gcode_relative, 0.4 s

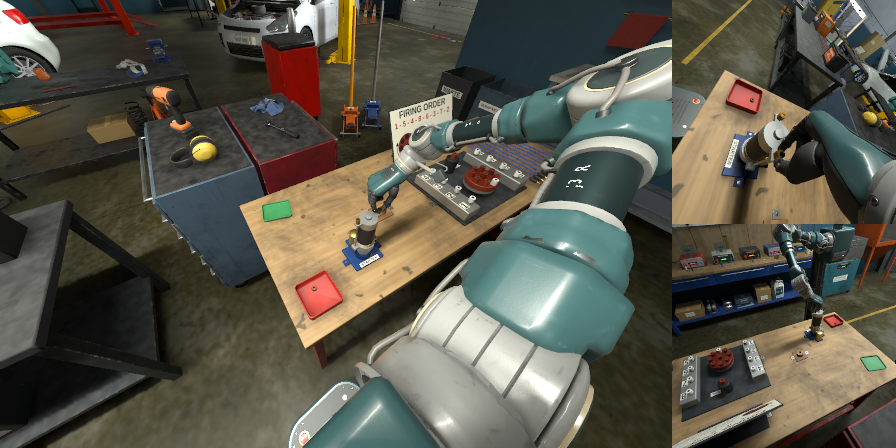R 401 -441 1061, 0 1 -100, 40 92 1, 2, tips 14 34 124, 16 57 126, 7 45 63, -10 41 57, -22 41 51. Base. Head -38 50. Camera 113 -54 1550, 50 -39 -77, -62 -79 0

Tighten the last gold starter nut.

G91 G1 X-0.1 Y-0.2 Z0.1 A-0.2 B-0.1 C-46.5 S0.0
M100 (little) -0.5 1.3 -1.1
